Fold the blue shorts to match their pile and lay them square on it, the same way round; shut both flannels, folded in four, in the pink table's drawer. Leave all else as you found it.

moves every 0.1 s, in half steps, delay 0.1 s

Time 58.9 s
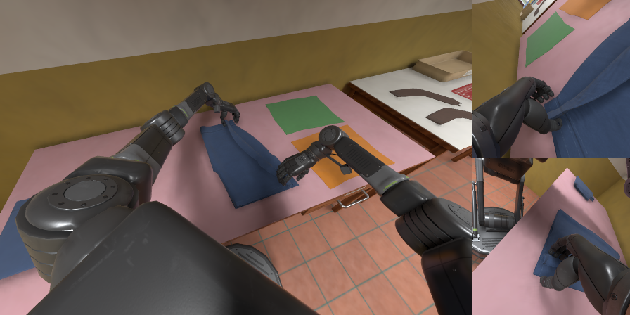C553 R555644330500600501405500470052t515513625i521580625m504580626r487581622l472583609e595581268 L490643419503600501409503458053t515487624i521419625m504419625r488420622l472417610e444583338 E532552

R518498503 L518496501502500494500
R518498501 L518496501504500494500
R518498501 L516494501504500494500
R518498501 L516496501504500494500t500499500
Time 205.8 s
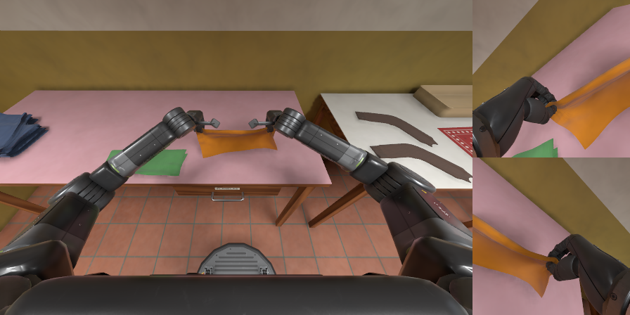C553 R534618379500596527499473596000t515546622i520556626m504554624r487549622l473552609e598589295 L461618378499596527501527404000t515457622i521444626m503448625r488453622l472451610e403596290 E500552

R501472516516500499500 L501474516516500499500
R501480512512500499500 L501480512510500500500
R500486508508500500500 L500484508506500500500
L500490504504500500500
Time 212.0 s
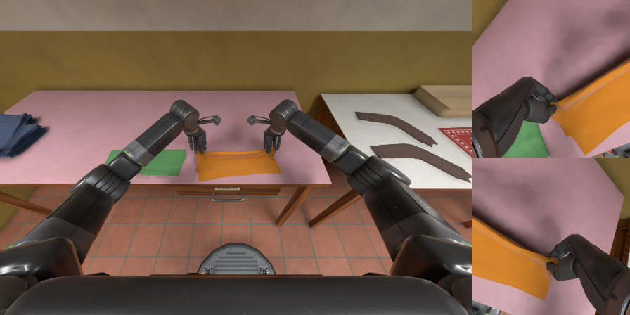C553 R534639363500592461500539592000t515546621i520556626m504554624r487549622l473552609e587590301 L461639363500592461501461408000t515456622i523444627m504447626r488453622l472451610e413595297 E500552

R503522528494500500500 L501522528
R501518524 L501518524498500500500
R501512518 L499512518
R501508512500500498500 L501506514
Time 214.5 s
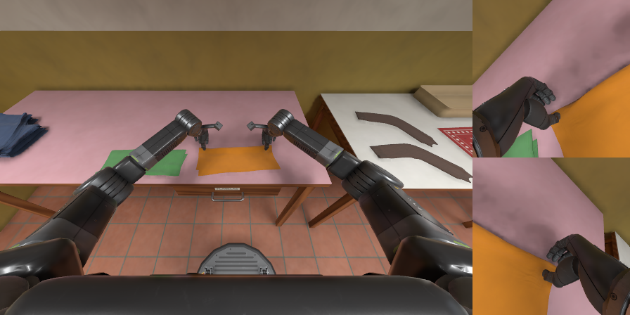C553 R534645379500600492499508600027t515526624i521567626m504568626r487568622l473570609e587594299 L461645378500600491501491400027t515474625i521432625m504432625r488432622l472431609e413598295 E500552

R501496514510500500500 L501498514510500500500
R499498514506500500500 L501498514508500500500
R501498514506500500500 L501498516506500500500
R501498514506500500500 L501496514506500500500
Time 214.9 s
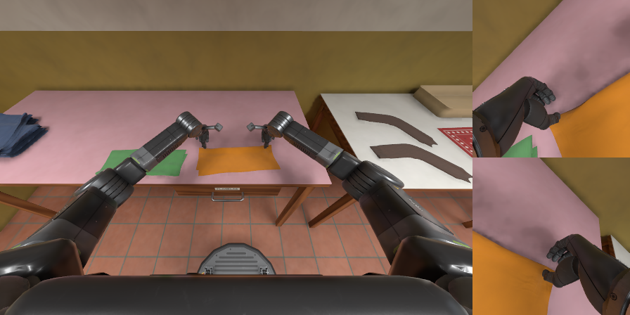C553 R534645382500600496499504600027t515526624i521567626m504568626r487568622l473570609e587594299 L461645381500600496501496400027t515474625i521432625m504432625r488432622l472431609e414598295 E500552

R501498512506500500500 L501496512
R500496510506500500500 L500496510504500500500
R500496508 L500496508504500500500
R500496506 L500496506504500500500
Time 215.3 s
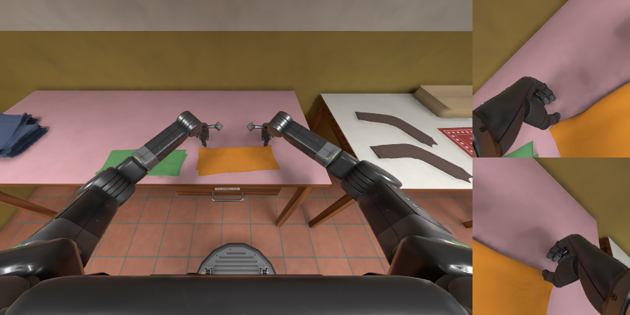C553 R534644385500600499499501600027t515526624i521567626m504568626r487568622l473570609e586594300 L461644384500600499501499400027t515474625i521432625m504432625r488432622l472431609e415598295 E500552

R500494504 L500494506
R500490504 L500490504
R500486504 L502486504
R500482504 L500484502
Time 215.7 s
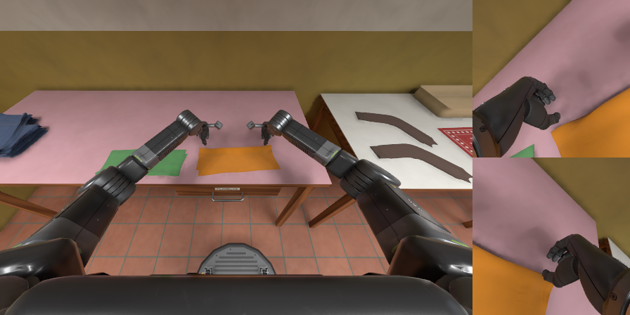C553 R534643386500600499499501600027t515526624i521567626m504568626r487568622l473570609e585593300 L461643385500600500501500400027t515474625i521432625m504432625r488432622l472431609e415598296 E500552

R500480502 L500480502
R500478502 L500480502
R500480500 L500478500
R502482500 L500482498
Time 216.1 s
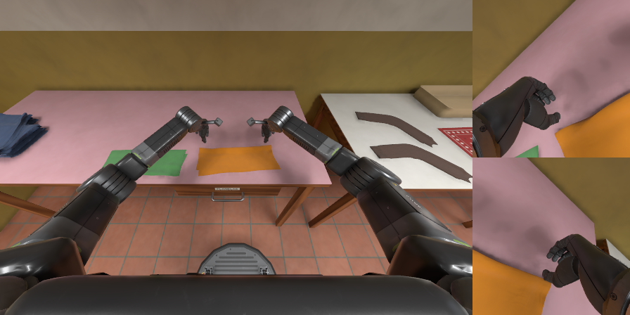C553 R534640387500600500499500600027t515526624i521567626m504568626r487568622l473570609e585592301 L461640386500600500501500400027t515474625i521432625m504432625r488432622l472431609e415596297 E500552

R500484498 L500484498
R500488498 L500488500
R500492498
hold
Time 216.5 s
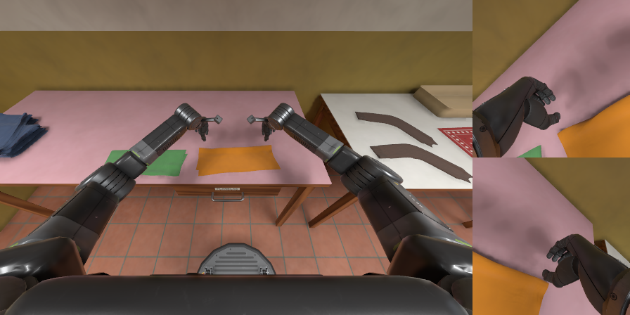C553 R534638387500600500499500600027t515526624i521567626m504568626r487568622l473570609e586591301 L461637386500600500501500400027t515474625i521432625m504432625r488432622l472431609e415596297 E500552

hold
hold
R500498496 L499496488
R502496492 L501494478
R503494486502500500500 L498492464498500500500
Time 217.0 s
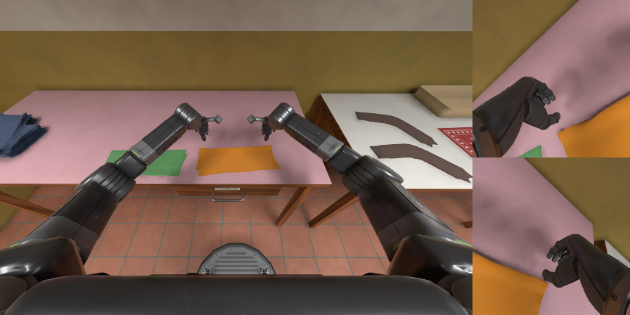C553 R534637386500600500499500600027t515526624i521567626m504568626r487568622l473570609e586591301 L461637385500600500501500400027t515474625i521432625m504432625r488432622l472431609e414596296 E500552

R503490480 L498490454496500500500
R505490474 L497488444496500500500
R509488470 L499490438496500500500
R512488467 L499492436496500500500e469504481
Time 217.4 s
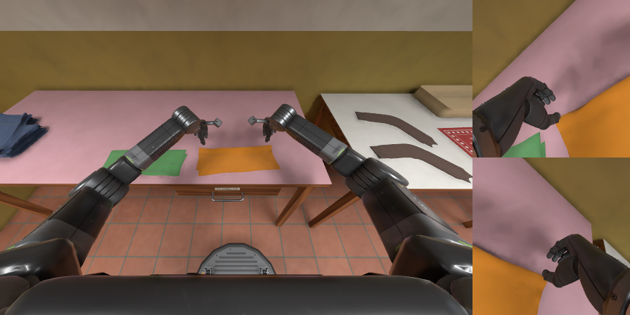C553 R536636382500600500499500600027t515526624i521567626m504568626r487568622l473570609e590592299 L461635374500600498501498400027t515474625i521432625m504432625r488432622l472431609e409598292 E500552

R514486467 L499494436494500500500
R516486465 L499496436
R518486463e533492480 L499498436494502500500
R518486461 L499500436494502500500
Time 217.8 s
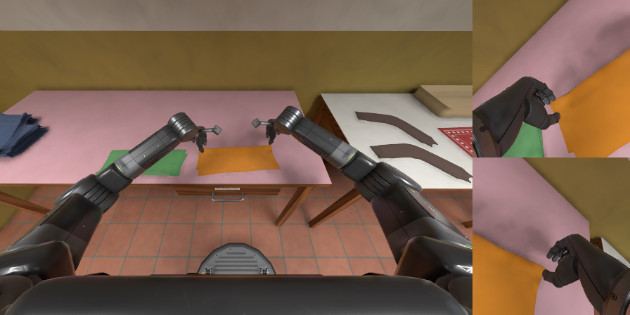C553 R539634376500600501499499600027t515526624i521567626m504568626r487568622l473570609e596591295 L462635363500600495501495400027t515474625i521432625m504432625r488432622l472431609e403599287 E500552

R518484459 L499500436494500500500
R522484457 L497506436494500500500
R526482455 L499508438494500500500
R530482453 L499514438494500500500
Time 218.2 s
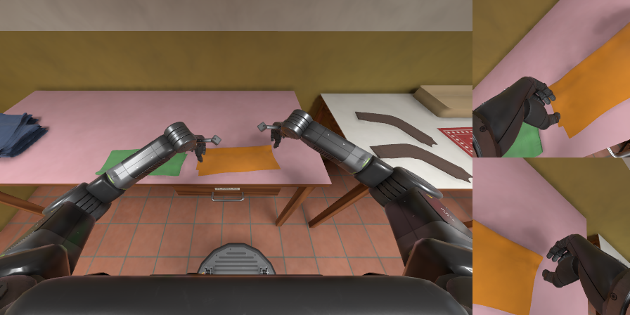C553 R543631369500600501499499600027t515526624i521567626m504568626r487568622l473570609e604590290 L462636351500600491501491400027t515474625i521432625m504432625r488432622l472431609e399601283 E500552

R532482448 L499518438494500500500
R532482452 L499518444
R528484457500500500500 L500518452496500500500
R522488467 L498516462496500500500
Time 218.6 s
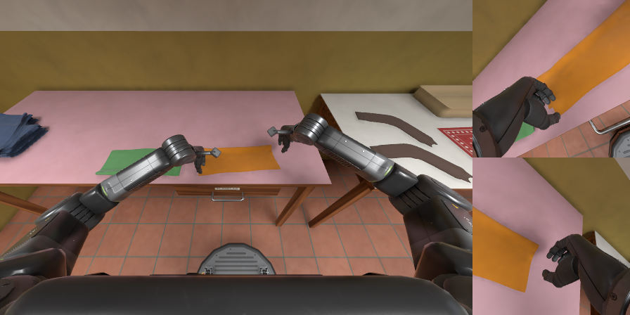C553 R551627359500600501499499600027t515526624i521567626m504568626r487568622l473570609e612588284 L463640338500599488501488401027t515474625i521432625m504432625r488432622l472431609e397604277 E500552

R517490475 L499510474496500500500
L499504486
R502496494 L500500494
hold
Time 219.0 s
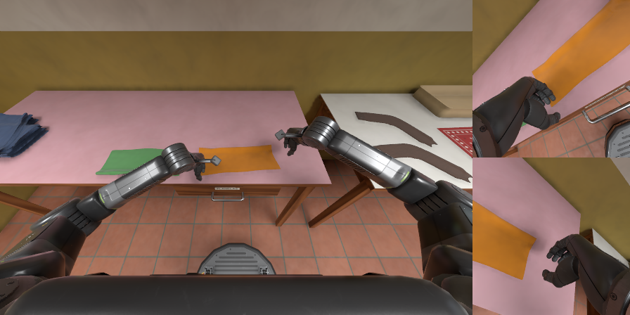C553 R553626356500600501499499600027t515526624i521567626m504568626r487568622l473570609e615587281 L463642334500599486501486401027t515474625i521432625m504432625r488432622l472431609e396604276 E500552

hold
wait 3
L500504500
L500510498
L500514498
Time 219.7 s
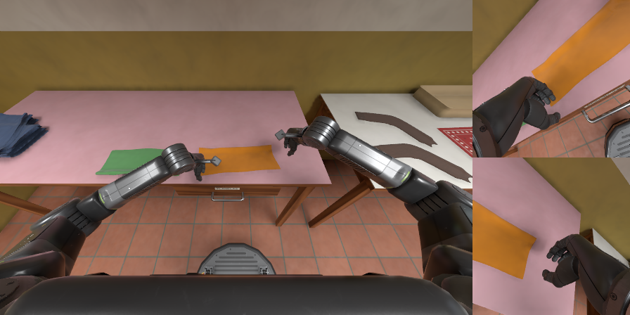C553 R553626356500600500499500600027t515526624i521567626m504568626r487568622l473570609e615587281 L463642335500599486501486401027t515474625i521432625m504432625r488432622l472431609e396605275 E500552

L500514498
L500514498
L498514498
hold
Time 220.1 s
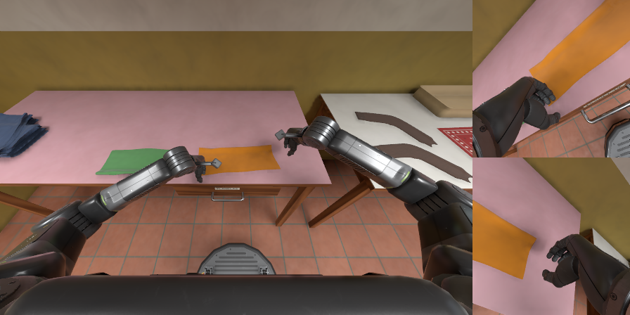C553 R553626356500600501499499600027t515526624i521567626m504568626r487568622l473570609e615587281 L463645335500599487501487401025t515474625i521433625m504433625r488432622l472431609e396606275 E500552

L498506496i500499501
L498504496
hold
L498504496
L498502496i500498501
Lm501498501
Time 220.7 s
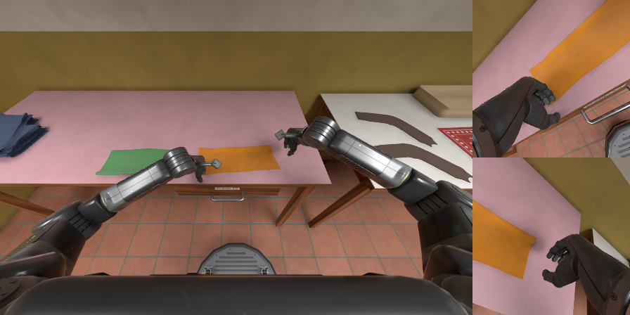C553 R553626356500600501499499600027t515526624i521567626m504568626r487568622l473570609e614587281 L463645335500599487501487401026t515474625i521433626m504433625r488432622l472431609e396606274 E500552

hold
Lm500499500
Li500498500m499500500
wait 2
L498504500
L498502502
L496502504
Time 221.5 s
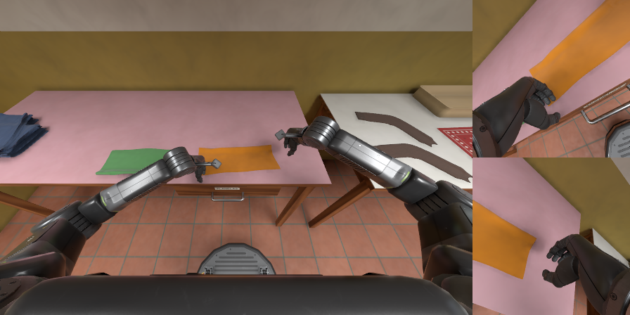C553 R553626356500600501499499600027t515526624i521567626m504568626r487568622l473570609e614587282 L463645335500599487501487401026t515474625i521433625m504433625r488432622l472431609e396605275 E500552

L496502506
L496502506m501500500
L496502506m501499500
L496504506i500497501
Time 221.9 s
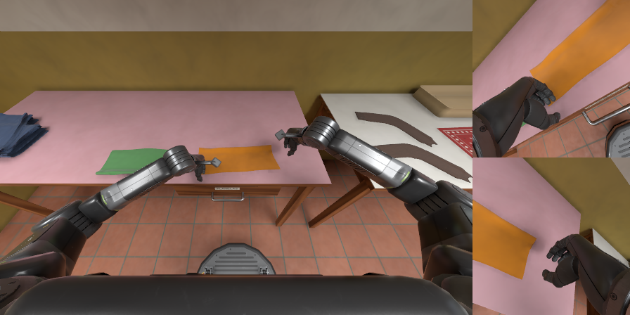C553 R553626356500600501499499600027t515526624i521567626m504568626r487568622l473570609e615587281 L462645336500599487501487401025t515474625i521434625m504433625r488432622l472431609e396605275 E500552

L496502506m500499500
L496502504
L494504504i501495501
L494504506
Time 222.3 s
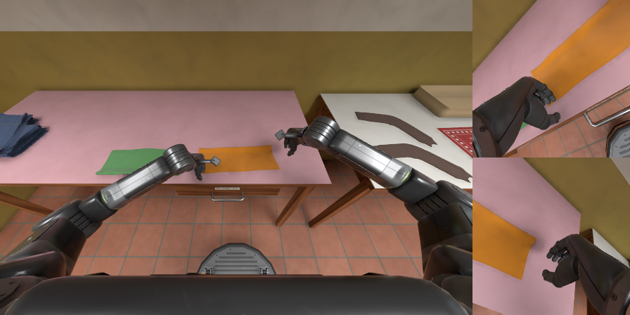C553 R553626356500600501499499600027t515526624i521567626m504568626r487568622l473570609e615587282 L462645337500599487500487401025t515474625i521434625m504433625r488432622l472431609e396605275 E500552

L494504506
L496502506
L496502506i500494501
L496504506
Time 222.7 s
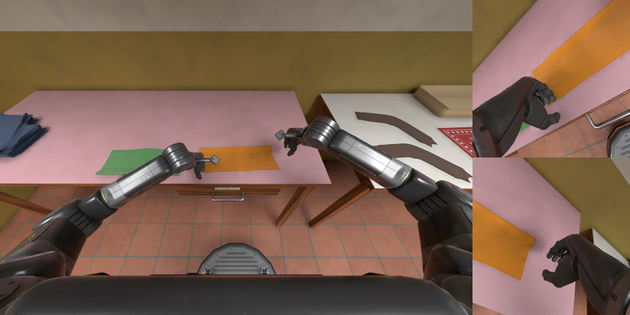C553 R553626356500600501499499600027t515526624i521567626m504568626r487568622l473570609e615587282 L461645339500599487501487401026t515474625i521433625m504433625r488432622l472431609e396605276 E500552

L496504504
L496504504i499495501
L496502506
L496502506
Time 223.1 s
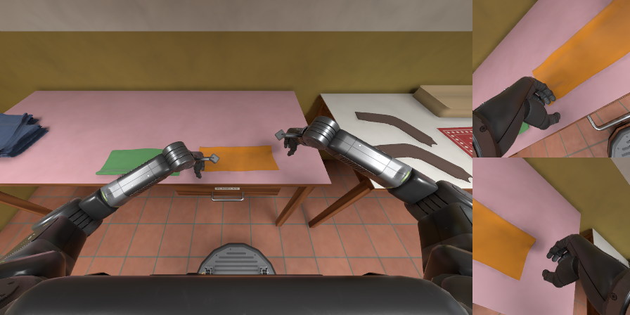C553 R553626356500600501499499600027t515526624i521567626m504568626r487568622l473570609e614587282 L461645340500599487501487401026t515474625i521433625m504433625r488432622l472431609e396605276 E500552

L496504506i500495501
L496504504
hold
hold
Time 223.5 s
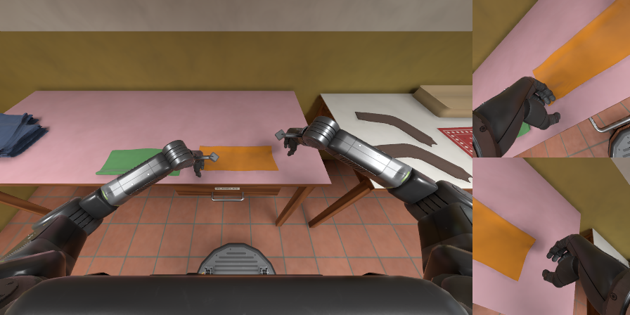C553 R553626356500600501499499600027t515526624i521567626m504568626r487568622l473570609e615587282 L460645341500599487501487401026t515474625i521433625m504433625r488432622l472431609e397604277 E500552

Li501495501
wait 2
L500494500
L498486498
L498476500
L498466498i500503499
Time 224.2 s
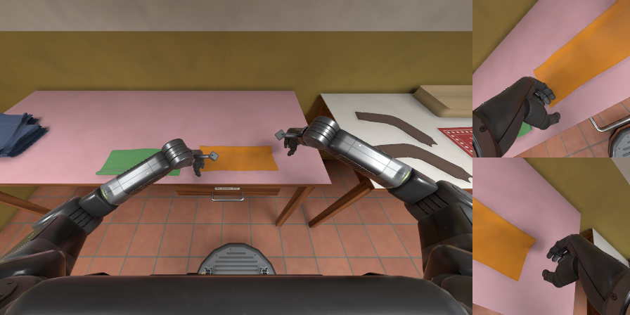C553 R553626356500600500499500600027t515526624i521567626m504568626r487568622l473570609e615587281 L460643341500599486501486401029t515474625i521428626m504433625r488432622l472431609e396604277 E500552

R500498498 L494460498502500500500i500504499
L490458496506500500500
L482460497508500500500i500502500
L474460495508500500500
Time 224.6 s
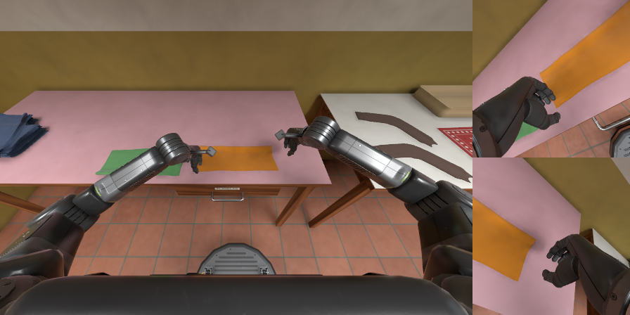C553 R553626356500600500499500600027t515526624i521567626m504568626r487568622l473570609e615587281 L458635341500599490501490401027t515474625i521432625m504432625r488432622l472431609e394601277 E500552

L466464496506500500500
L458466496506500500500
L450468496508500500500
L446472495508500500500
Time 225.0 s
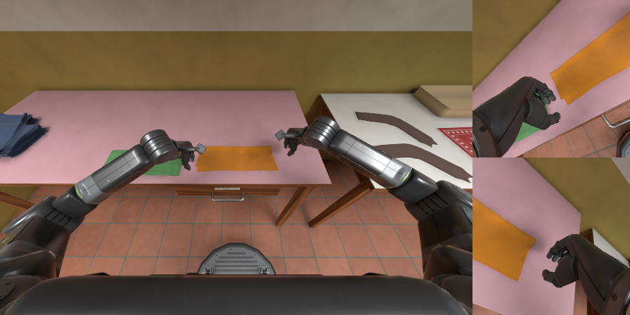C553 R553626356500600500499500600027t515526624i521567626m504568626r487568622l473570609e615587281 L450628340500600495501495400026t515474625i521433625m504432625r488432622l472431609e387597273 E500552

L446476495506500500500
L450482494506500500500
L460488496
L470492497504500500500
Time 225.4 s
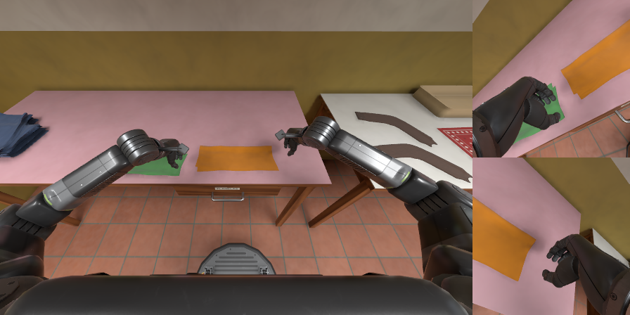C553 R553626356500600501499499600027t515526624i521567626m504568626r487568622l473570609e615587281 L440625339500600499501499400026t515474625i521433625m504432625r488432622l472431609e380592266 E500552

L484496499
L494496498
hold
hold
hold
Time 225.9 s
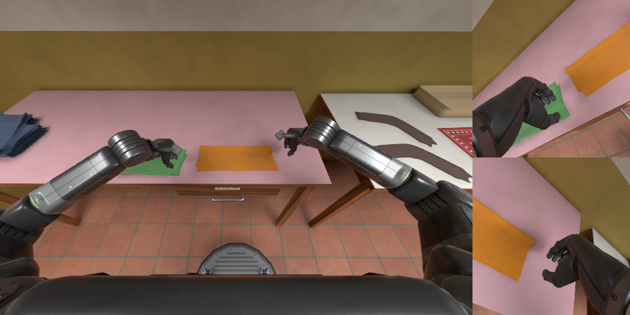C553 R553626356500600501499499600027t515526624i521567626m504568626r487568622l473570609e615587281 L438624339500600500501500400026t515474625i521433625m504432625r488432622l472431609e378590264 E500552

Lt504498500i500496501
Lt527486497i501478501m499486504r499495501l500499500
Lt546467485i503450491m499460503r498480503l498490500
Lt545450469i504438477m500432489r497453497l493474495
Lt520443458i504453475m501439480r496441483l490459485
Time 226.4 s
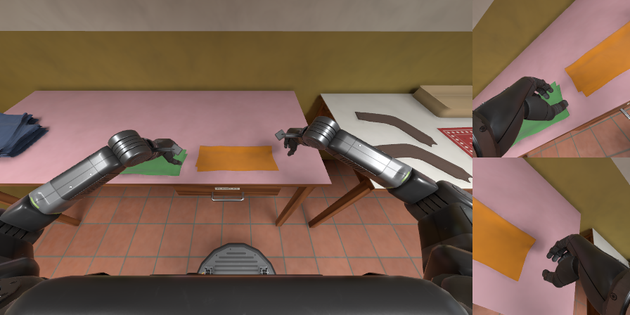C553 R553626356500600501499499600027t515526624i521567626m504568626r487568622l473570609e615587281 L438624339500600500501500400042t562444611i524384618m503390628r486408625l469419609e378590264 E500552

Lt496453462i502478484m501459476r497449475l492463481
Lt486472478i501491492m500482485
Lt495491492i500498498m500494494
Lt496502505i501507506m500523515r500508506l500499500
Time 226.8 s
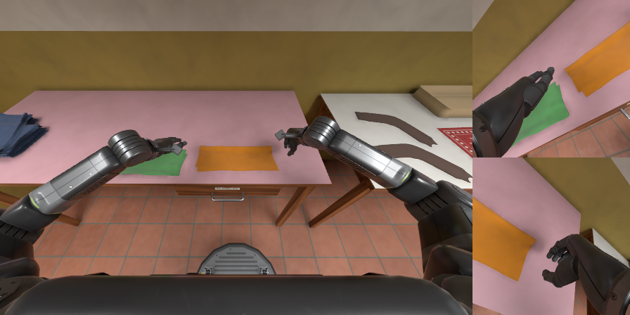C553 R553626356500600501499499600027t515526624i521567626m504568626r487568622l473570609e615587281 L438624339500600500501500400028t559398574i526360601m504349605r483357600l461382590e378590264 E500552

Lt493511514i502518515m500580517r503555521l502519512
Lt484517517i502523516m501605477r506596496l511564508
Lt477519514i502517511m501577441r507587454l516578475
Lt481513508i501510505r499546442l511554452
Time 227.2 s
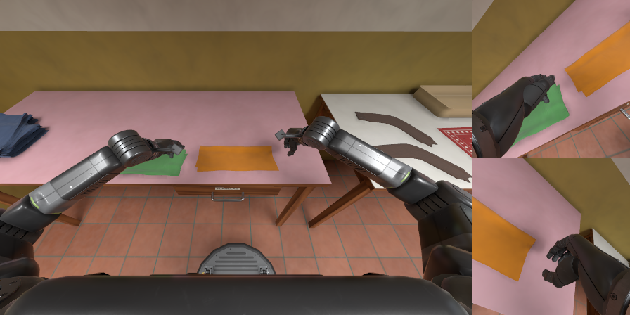C553 R553626356500600501499499600027t515526624i521567626m504568626r487568622l473570609e615587281 L438624339500600500501500400000t543414593i529383618m505458589r489454598l471447596e378590264 E500552

Lt490507502i500507504r500509465l507516461
Lt497503501m500500494r501499487l503500486
Lt500502500m500500498r501499494l501499495
R494498498 L500498500500502500500t500502500r501500498l501500498
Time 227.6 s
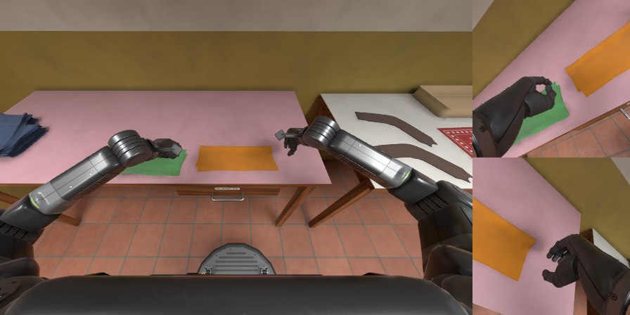C553 R553626356500600501499499600027t515526624i521567626m504568626r487568622l473570609e615587281 L438624339500600500501500400000t533421595i529390622m505460564r490462559l478463556e378590264 E500552

R486498499 L500500502500506500500t500501499i500501500r500500498l500500498
R472498497 L498500504500514500500l500499498
R458498498498498500500 L498500506500520500500r500500499l500499499
R446498497 L498498508500526500500
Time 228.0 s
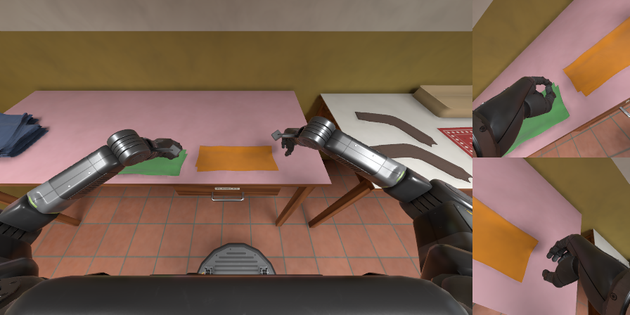C553 R548626355500600500499500600027t515526624i521567626m504568626r487568622l473570609e612589284 L438625340500600499492499400000t533422594i529390622m505460564r490462558l478462555e377589264 E500552

R436500497498498500500 L498500510500530500500
R432500495498496500500 L498502510500532500500
R432500495498496500500 L498504510500532500500
R432500493496498500500 L498504510500534500500
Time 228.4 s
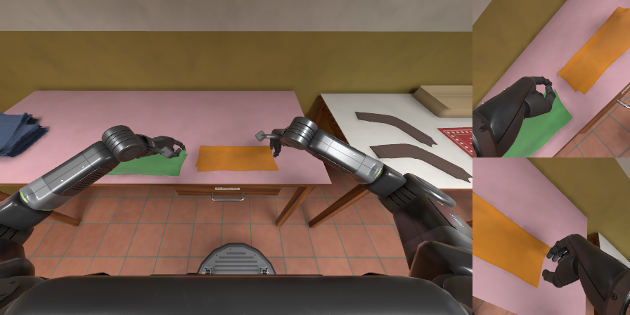C553 R535626354500600499496501600027t515526624i521567626m504568626r487568622l473570609e603592290 L438625342499600499471499404000t533422594i529390622m505460564r490462558l478462555e376587263 E500552

R432502491496498500500 L500504510500534500500
R432500493498498500500e452506534 L501504512498534500500
R434500493498498500500 L500506510498534500500
R434502491498498500500 L502508510500534500500
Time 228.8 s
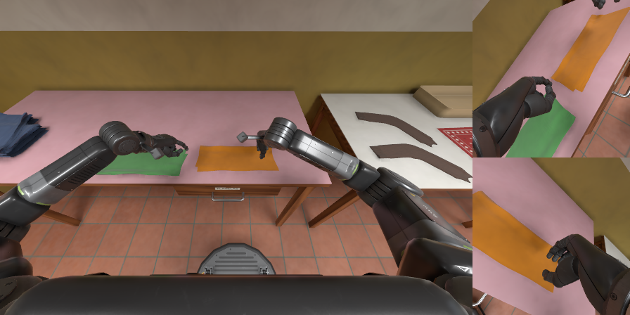C553 R521627352500600496495504600027t515526624i521567626m504568626r487568622l473570609e593594296 L437627344499600498449498414000t533422594i529390622m505460564r490462558l478462555e376585264 E500552

R433504489498496500500 L502508510500534502500
R433502489498496500500 L502508510500534502500
R436502491496498500500 L500508510500534500500
R438502491496498500500 L502508510500534500500e509498518
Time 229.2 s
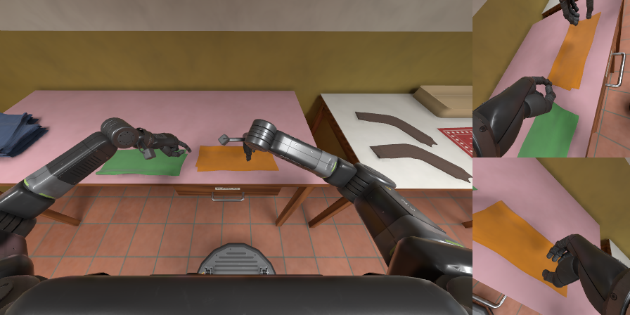C553 R508628349501600494493506600027t515526624i521567626m504568626r487568622l473570609e581596300 L437629347498600498430497429000t533422594i529390622m505460564r490462558l478462555e377586267 E500552

R437504489 L502510510500534500500
R437504489498498500500 L502510510500534502500
R435504489498496502500 L502512508500534502500
R437504489e447498515 L502510510500534500500
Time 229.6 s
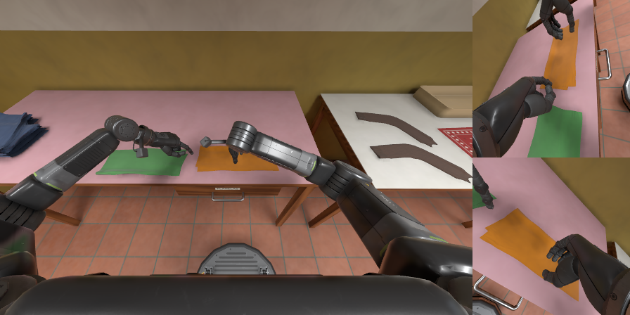C553 R495629347501600492491508599027t515526624i521567626m504568626r487568622l473570609e570598303 L437631349497600499415497447000t533422594i529390622m505460564r490462558l478462555e380586271 E500552

R437508487498498500500 L502512510498534500500
R439512487496500500500 L502514510500534502500
R439518487496500500500 L504518510500534502500
R439524485496500500500 L502522508500532502500
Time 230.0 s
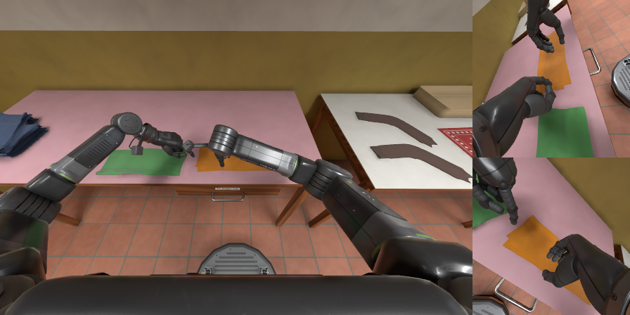C553 R482632344501599490491510599027t515526624i521567626m504568626r487568622l473570609e559598304 L437635351496600499405496469000t533422594i529390622m505460564r490462558l478462555e385588277 E500552

R439528483 L504524508500532502500
R443530485496500500500e450500500 L504524508500532502500
R449528486e460488508 L504524508500530502500
R459524488e468482509 L502520508500524502500
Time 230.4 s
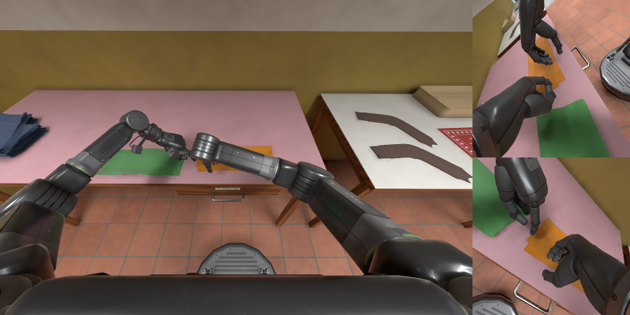C553 R470638340502599487491513599027t515526624i521567626m504568626r487568622l473570609e549598303 L438640353495600499401495491000t533422594i529390622m505460564r490462558l478462555e390590283 E500552

R471518489498500500500e476486507 L504514504500518502500
R484508493e486490505 L504506500500510500500
R494502496 L502502498
hold
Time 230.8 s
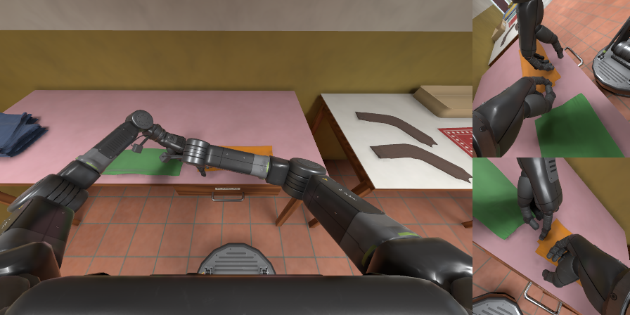C553 R466641339502599486491514599027t515526624i521567626m504568626r487568622l473570609e545596304 L438643354495600499400495499000t533422594i529390622m505460564r490462558l478462555e393590285 E500552

hold
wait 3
R504498500 L504496498
hold
hold
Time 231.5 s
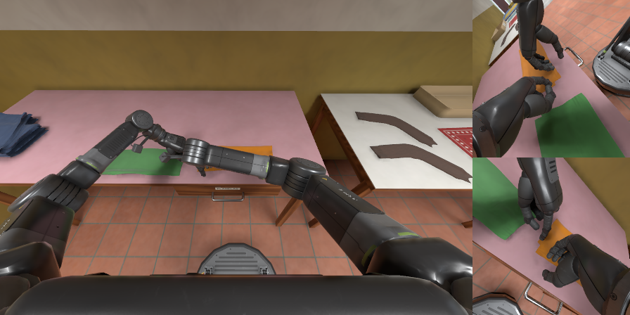C553 R466641339502599486491514599027t515526624i521567626m504568626r487568622l473570609e546596304 L438643354495600500400495499000t533422594i529390622m505460564r490462558l478462555e393590285 E500552

hold
L502498500
R502504498 L502504498
R502510498 L504508498
R502516498 L506512496
R502516498 L506510496
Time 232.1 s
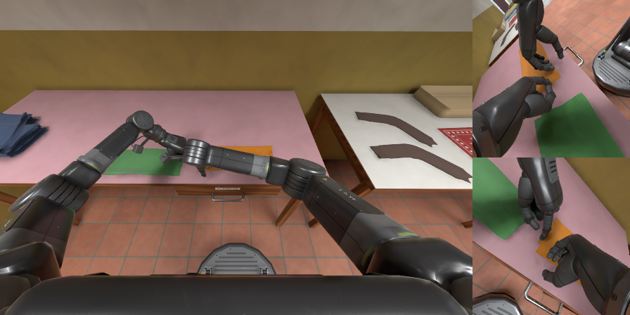C553 R466643339502599486491514599027t515526624i521567626m504568626r487568622l473570609e546597304 L439644354495600500400495499000t533422594i529390622m505460564r490462558l478462555e393591285 E500552

R502514498 L506510496
R500512498 L504508496
R500508498 L504506496
R502508496
